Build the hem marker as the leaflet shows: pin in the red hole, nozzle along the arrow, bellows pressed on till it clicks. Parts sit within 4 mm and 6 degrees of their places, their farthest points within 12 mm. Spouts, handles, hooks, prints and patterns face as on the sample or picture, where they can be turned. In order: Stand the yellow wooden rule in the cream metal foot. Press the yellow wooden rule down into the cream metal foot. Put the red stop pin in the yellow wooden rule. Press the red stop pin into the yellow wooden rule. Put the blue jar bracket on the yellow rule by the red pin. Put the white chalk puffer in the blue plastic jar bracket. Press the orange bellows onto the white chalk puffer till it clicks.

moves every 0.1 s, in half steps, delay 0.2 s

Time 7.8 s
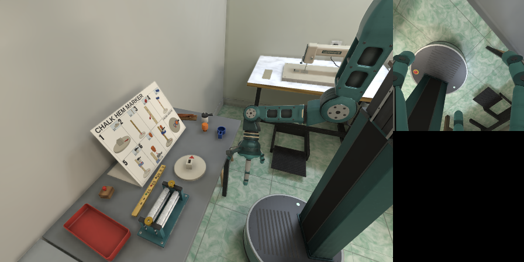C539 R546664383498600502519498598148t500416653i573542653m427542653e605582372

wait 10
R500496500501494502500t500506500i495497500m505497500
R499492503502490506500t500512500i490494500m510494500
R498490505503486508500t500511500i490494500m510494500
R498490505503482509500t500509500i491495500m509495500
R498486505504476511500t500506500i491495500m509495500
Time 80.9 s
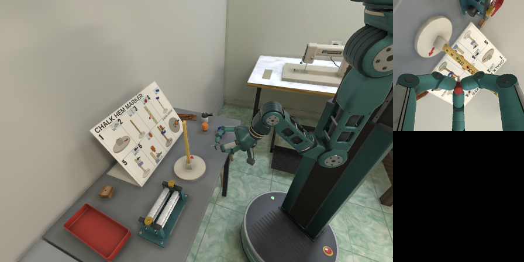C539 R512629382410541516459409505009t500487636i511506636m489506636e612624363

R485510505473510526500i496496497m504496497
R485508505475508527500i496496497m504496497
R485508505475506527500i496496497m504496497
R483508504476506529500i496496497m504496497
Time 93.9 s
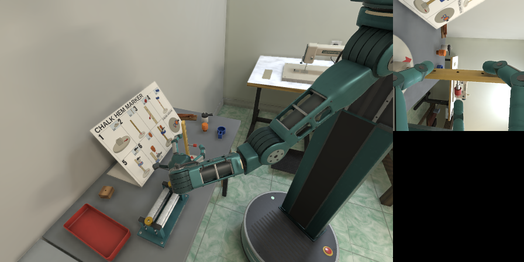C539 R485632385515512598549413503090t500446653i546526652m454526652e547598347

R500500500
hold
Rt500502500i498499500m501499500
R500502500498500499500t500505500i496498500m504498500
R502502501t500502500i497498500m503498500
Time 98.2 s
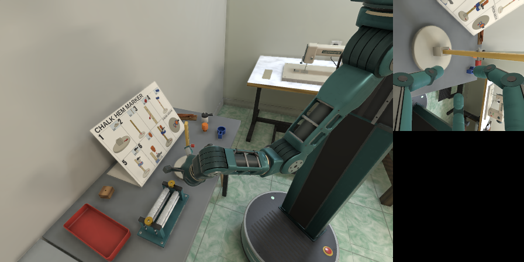C539 R493634365491560580557438553056t500464652i531518652m468518652e566613349

R528532466466488511500
R529536464467486509500
R530540462465486508500
R533542459466484506500
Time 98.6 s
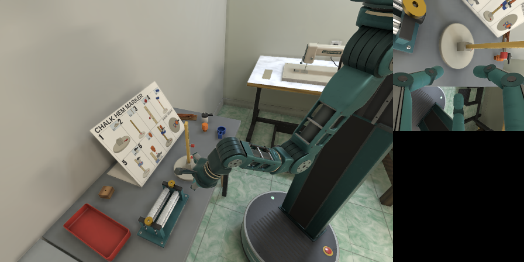C539 R499641357479576562555457571057t500464652i531518652m468518652e577619354

R536544456466484504500
R539548455466484504500
R542550452465484502500
R545554449467482498500
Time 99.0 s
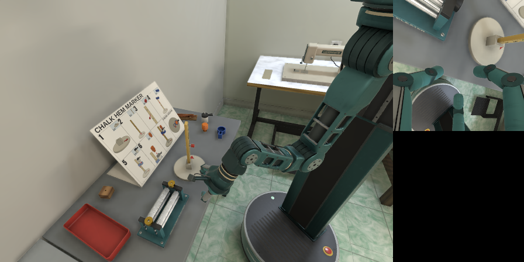C539 R506651348470587539548479585057t500464652i531518652m468518652e589623359

R548556448467480496500
R549560446468478494500
R552562443469478492500
R553564441473478487500
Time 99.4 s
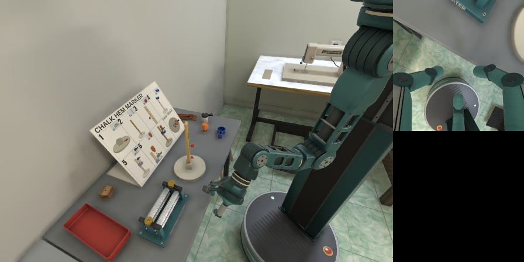C539 R516663336469594513535499594057t500464652i531518652m468518652e601624363

R553564439474478484500
R551564438476476480500
R553562441478476479500
R547556445481478478500
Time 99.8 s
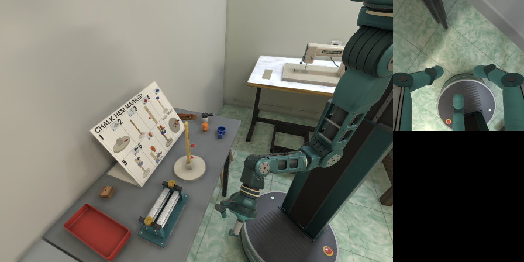C539 R527676323479597491521514597057t500464652i531518652m468518652e606625364

R543552450485480477500
R533542459491484479500
R527530470493486485500
R519520479495490490500
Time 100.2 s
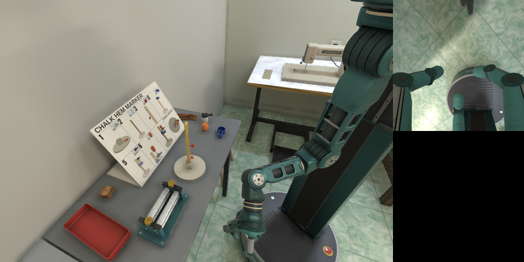C539 R536687312496598479510522597057t500464652i531518652m468518652e602624363

R514516486497494492500
R507510492498496495500
hold
hold
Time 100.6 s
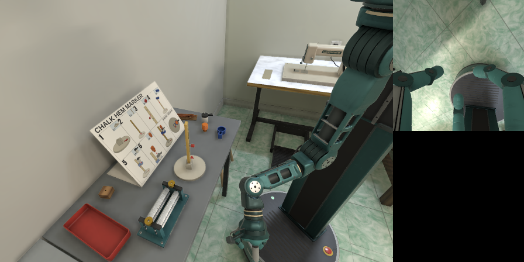C539 R540690308503597476506524597057t500464652i531518652m468518652e599624361

R500498500
R500494500
R500484500e500484500
R500470500e498468499
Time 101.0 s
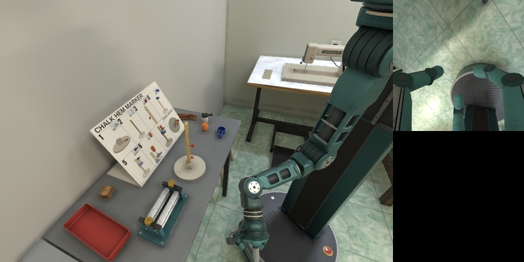C539 R540690308504597476505524597057t500464652i531518652m468518652e599624361

R500458500e498456499
R500448500e500456500
R500446500e502456501
R500450500e500456500
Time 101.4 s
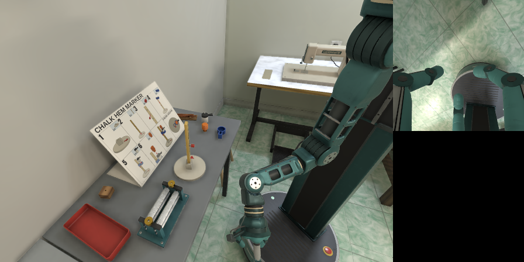C539 R539682308504597476505524597057t500464652i531518652m468518652e599617361

R500456500e500456500
R500458500e500456500
R500458500e500456500
R500458500e500456500
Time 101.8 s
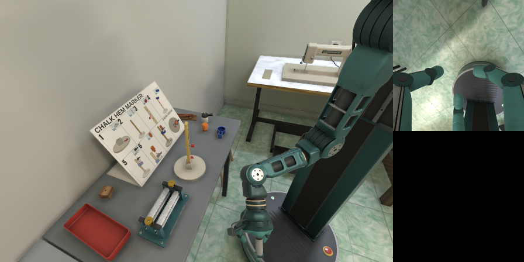C539 R539672308504597476505524597057t500464652i531518652m468518652e599608362

R500456500e500456500
R500458500e500456500
R500456500e500456500
R500456500e500456500
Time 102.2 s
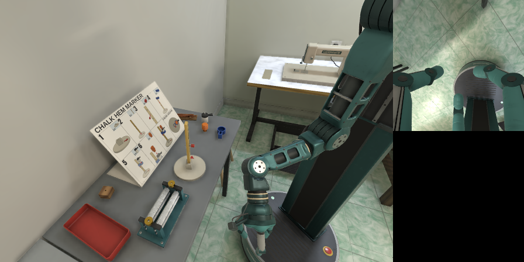C539 R539663308504597476505524597057t500464652i531518652m468518652e599598362

R500456500e500456500
R500464500e498456499
R500476500e496462499
hold
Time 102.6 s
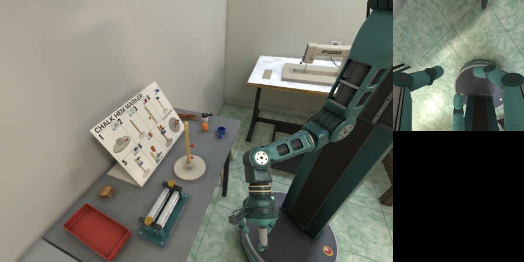C539 R540654308504597476505524597057t500464652i531518652m468518652e599589362

hold
hold
hold
hold
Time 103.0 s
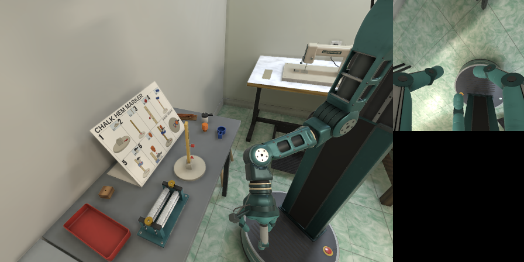C539 R539653308504597476505524597057t500464652i531518652m468518652e599587361

B498500499
B490500497
B479500493
B467500489
B457501486
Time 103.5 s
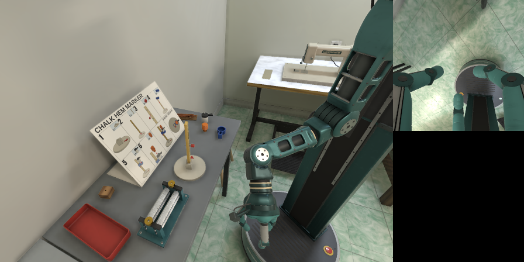C539 R541653311504597476506523597057t500464652i531518652m468518652e602587364

B448501483
B441501482
B436501481
B432501478
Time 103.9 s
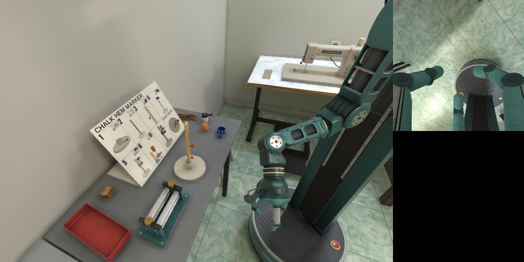C539 R557653325503597476511524597057t500464652i531518652m468518652e619587375

B430501477
B430501477
B432501478
B436501479
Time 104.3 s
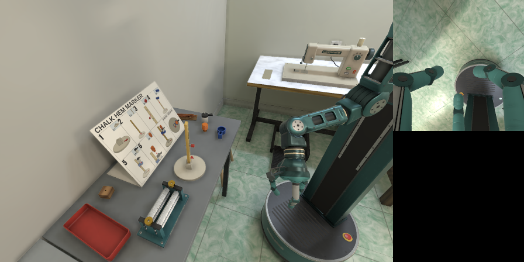C539 R579653343501597476517524596057t500464652i531518652m468518652e644587389

B442501481
B450501483
B459501486
B469501490
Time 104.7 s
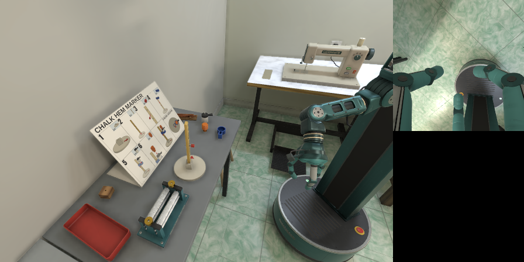C539 R599653358499597476522524595057t500464652i531518652m468518652e666587400

B479500494
hold
B501500495
B511500485
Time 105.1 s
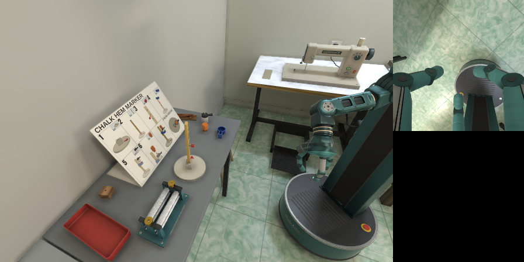C539 R607653364499597476524524594057t500464652i531518652m468518652e675587404

B518500472
B526499460
B532499449
R498500502 B539498440
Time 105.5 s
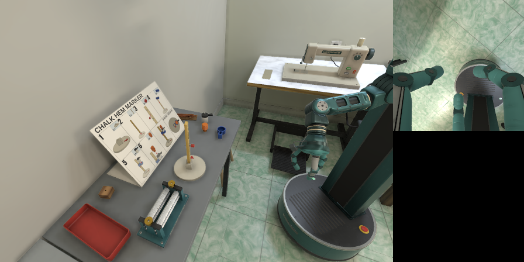C539 R597653368497597476530524592057t500464652i531518652m468518652e668587404

B544498433
R496502502500502498500 B548497426
B551496421
R498500502 B554496417
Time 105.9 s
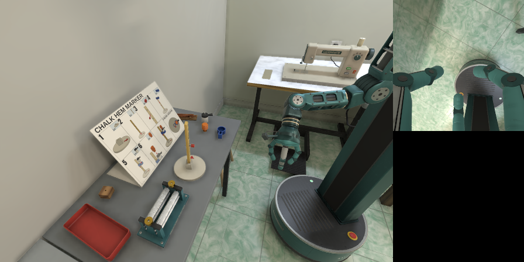C539 R574653383493597477547524585057t500464652i531518652m468518652e650587405

B555496418
B554496419
B552496420
B549496425
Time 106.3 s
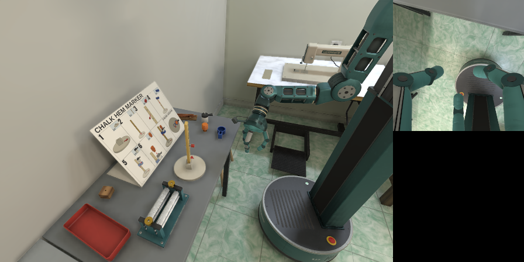C539 R549653409488597479566523571057t500464652i531518652m468518652e628587412

B545497431
B541497440
B535498448
B528498458
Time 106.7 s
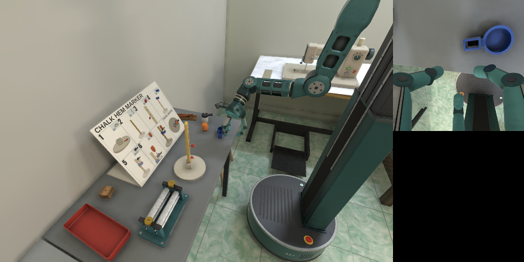C539 R533653436484597482579523556057t500464652i531518652m468518652e611587423

B521499469
R502498496 B514499481
B506499492
R502498496501498502500
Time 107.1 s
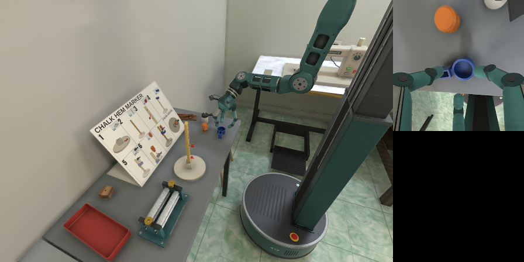C539 R527653450483597483585523548057t500464652i531518652m468518652e604587429

hold
hold
hold
hold
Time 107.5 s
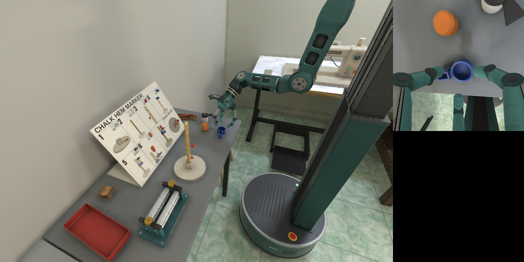C539 R527653449482597484584524549057t500464652i531518652m468518652e604587429

R500508503 B500500500
R501514502
R501522502
R500530500500502500500
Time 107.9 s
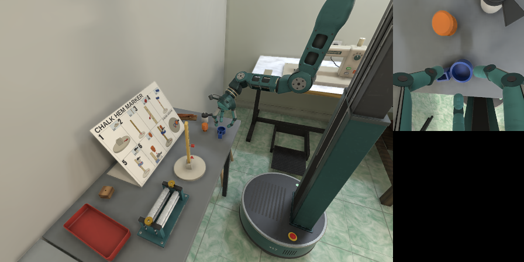C539 R527654450482597484584524549057t500464652i531518652m468518652e603587429

R497534500
R494530499
R495524496
R498518497
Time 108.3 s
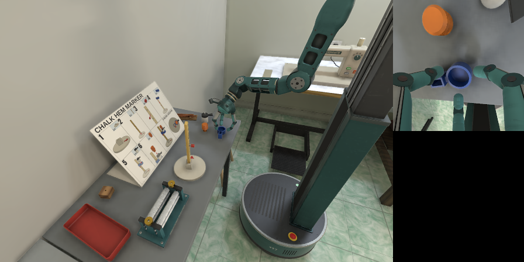C539 R526661450482597484585524548057t500464652i531518652m468518652e602586430

R499510498
hold
hold
hold
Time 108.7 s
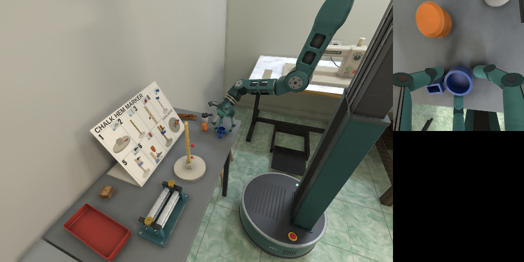C539 R526663449482597484585524548057t500464652i531518652m468518652e601586431

R502500499
R503498498t500502500i498499500m502499500
Rt500505500i496498500m504498500
Ri496498500
Rt500505500i496498500m504498500
Rt500505500i496498500m504498500
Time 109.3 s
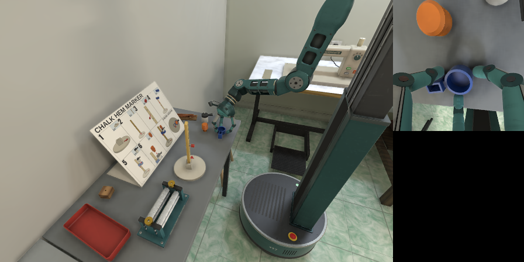C539 R526663449482597484585524548051t500467652i529517652m471517652e601586431

Rt500505500i496498500m504498500
Rt500499500i500500499m504498500
Rt500503499i496498499m503498499
Rt500507497i491495497m507496497
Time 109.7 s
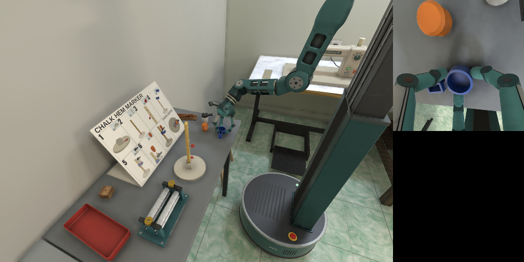C539 R526663449482597484585524548044t500470653i527516652m474515652e601586431

Rt500508497i490494497m507496497
Ri491495497
R500492500
R499480498
R498460497
R495440494
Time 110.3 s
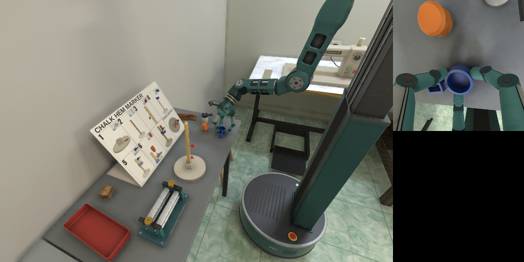C539 R526661449482597484585524548043t500471652i526515652m475515652e602586430

R487426482504498502500
R478418466505498504500
R467416455504496505500
R461418447504496505500
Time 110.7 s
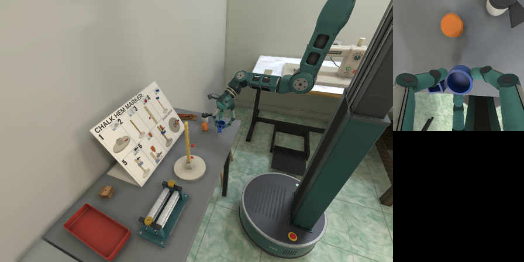C539 R524647445481597486584524549043t500471652i526515652m475515652e605587427

R458422442504494505500
R458424442502494506500
R458424442501494504500
R457424440500494503500
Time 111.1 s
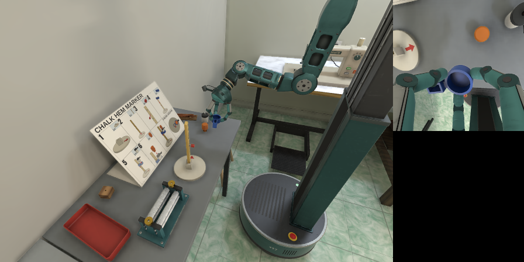C539 R515630434478597488581525553043t500471652i526515652m475515652e604587426

R457422440500494503500
R458422442
R458424442500496500500
R457424440499496498500
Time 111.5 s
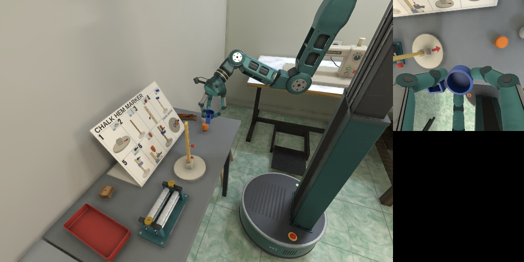C539 R507614421476596487579527556043t500471652i526515652m475515652e595586427

R457424440
R457426440496498498500
R453432438498498497500
R449444436498500497500
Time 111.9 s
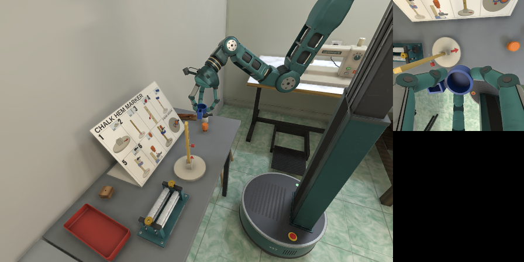C539 R498599409478597486578526557043t500471652i526515652m475515652e581582425

R453472442499502496500
R460500452499504496500
R476516470
R492518489
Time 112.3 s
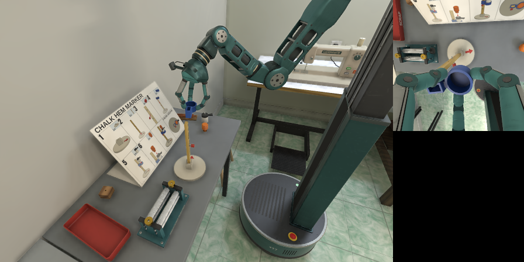C539 R488592397481597486579524556043t500471652i526515652m475515652e568576420

R500512500
hold
hold
hold
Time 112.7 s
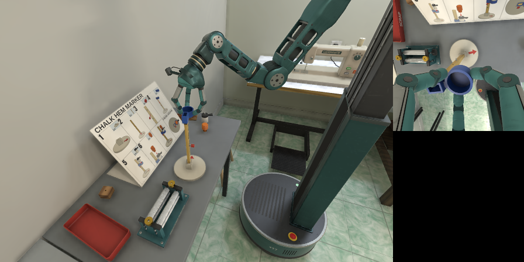C539 R487595395481597485580524556043t500471652i526515652m475515652e569576420

R500506500
R500510500502498499500t500506498i492494497m507495497
R501512502i492494497m507495497
R500510503i492494497
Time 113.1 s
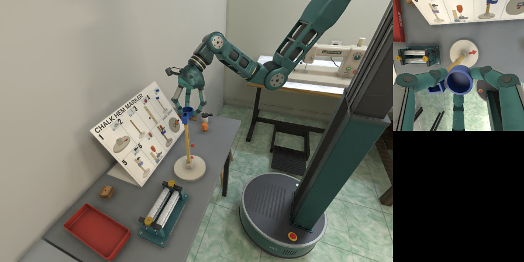C539 R487596395481597486580523556043t500471652i526515652m475515652e569576420

R501512502i492494497
R500510500i492494497
Ri492494497
Ri492494497
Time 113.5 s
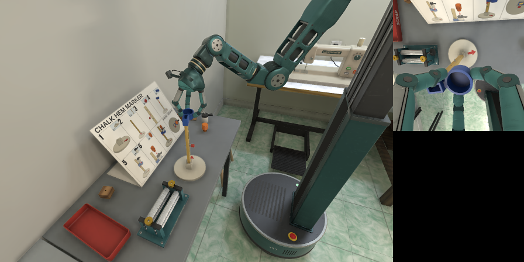C539 R487598396482597486579523556043t500471652i526515652m475515652e570577420

Ri492494497
Ri492494497
R500502500i492494497
R498510501i492494497
R500520503499500498500i493493497
R498536504i493493497m507495497
R496550505497500500500i493493497m507495497
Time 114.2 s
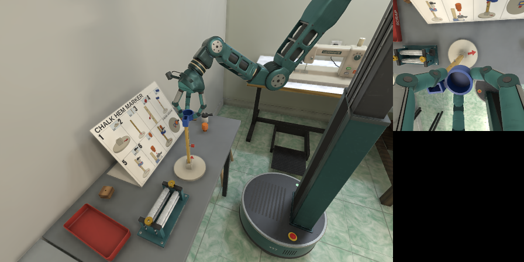C539 R487599396482597486579523556043t500471652i526515652m475515652e570577420

R496560505496500498500i493493497m507495497
R496562508496500498500i493493497m507495497
R495562506i493493497m507495497
R496560505497500500500i493493497m507495498
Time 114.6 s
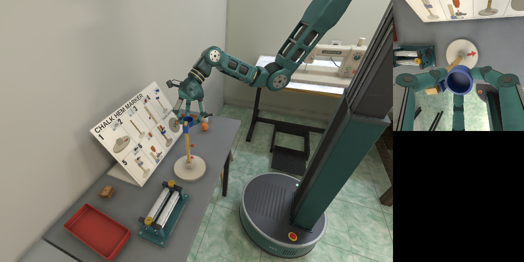C539 R486610397483597484580523556043t500471652i526515652m475515652e573578421

R498554504i493493497m506495498
R498546504497500500500i493493497m507495498
R498534504i493493497m507495497
R500520503i493493497m507495497
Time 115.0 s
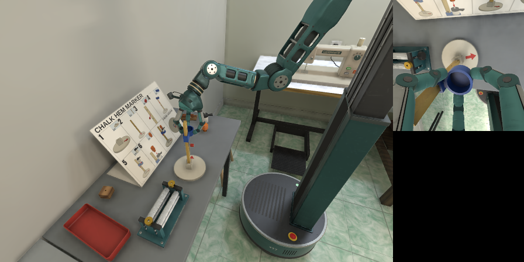C539 R485622398484597482580523556043t500471652i526515652m474515652e574579422

R500508500i493493497m507495497
Ri493493497m506495497
Ri493493497m506495498
Ri493493497m506495498
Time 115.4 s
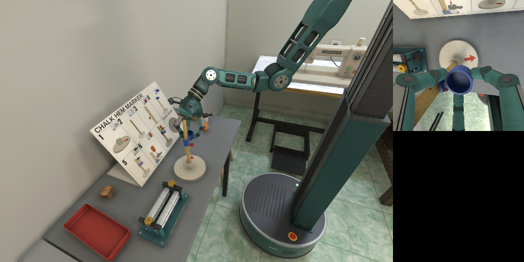C539 R485626398484597481580524555043t500471652i526515652m475515652e574579422

Rt500505499i495495498m505496499
Rt500502499i498498499m502499499
Rt500499500i501500500m500500499
Rt500499500i501501500m499501500
Rt500498500i501501500m498501500
Rt500498500i502501500m498501500
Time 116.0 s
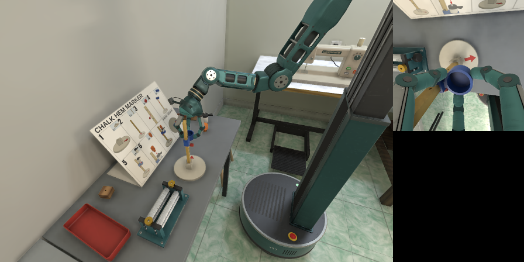C539 R485626398484597481580524555045t500469652i527516652m474515652e574579422

Rt500496500i504502500m496502500
Rt500496500
hold
Rm498501501
